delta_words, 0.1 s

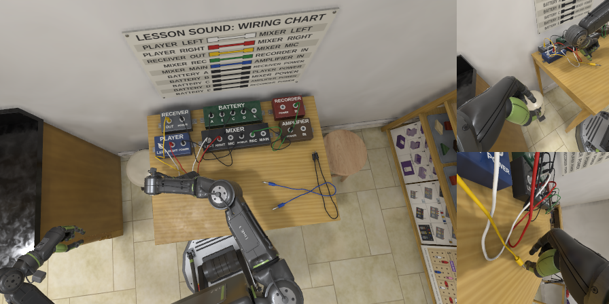R -127 1088 78, 40 82 -40, 74 -3 67, 6, tips 15 32 125, 16 61 126, 6 43 74, -10 40 66, -21 39 60. L -536 950 -109, 42 91 -3, -5 -1 -100, 6, tips 15 -31 125, 16 -62 125, 6 -44 75, -10 -40 66, -21 -39 59. Base. Camera 1965, 0 98 21, 100 0 0

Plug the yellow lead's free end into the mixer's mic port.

R down 5 away 1 tipaway 0 open 1t500500500i500500500m500500500r500500500l500500500 L right 0t500500500i500500500m500500500r500500500l500500500 B500500500
